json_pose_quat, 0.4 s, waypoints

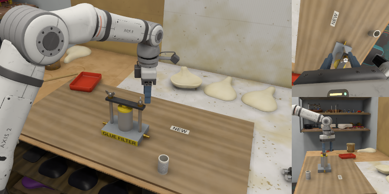R 633 -154 190, 0 0 -100, -90 -44 0, 51. Base. Camera -65 -424 657, 79 31 -54, 38 -92 3
{"arm": {"position": [0.633, -0.154, 0.190], "rotation": [0.000, -0.848, 0.531, -0.002], "gripper": 0.051}, "base": [0.000, 0.000, 0.000]}

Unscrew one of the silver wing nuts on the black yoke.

{"arm": {"position": [0.649, -0.119, 0.191], "rotation": [0.000, -0.848, 0.530, -0.003]}}
